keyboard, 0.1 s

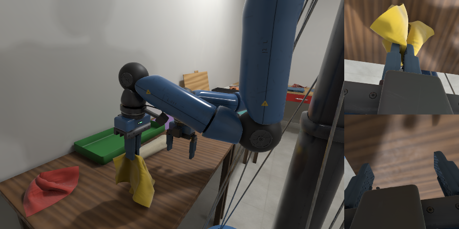R 50 374 648, -1 100 0, -84 0 55, 94. L -105 284 466, -5 100 3, 54 0 84, 9. Base. Camera 456, 1 32 95, 100 -4 0

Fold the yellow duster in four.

L> a4 f4 s5 x4
